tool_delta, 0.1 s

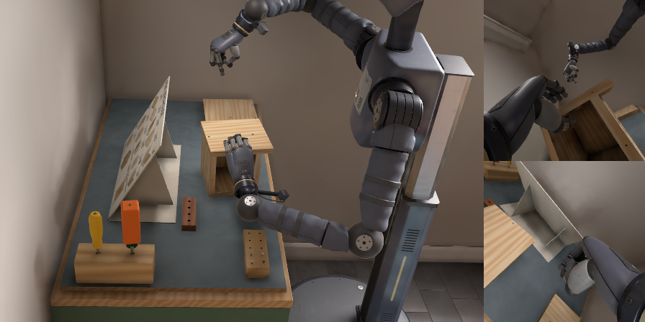R -2 785 1696, 0 100 0, -93 0 -37, 0, tips 21 44 80, 17 47 124, 6 44 74, -10 40 66, -22 38 60. L 61 914 1428, -21 31 93, 7 95 -30, 44, tips 15 -17 124, 21 -77 125, 4 -77 125, -12 -78 122, -28 -79 109. Base. Camera 1093, 4 55 83, 100 -8 0

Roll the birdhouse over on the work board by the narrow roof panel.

R500500500t500500500i500500500m500500501r500500500l500500500 L500500512500500500501t500500500i500500500m500500500r500500500l500500500 B500500500
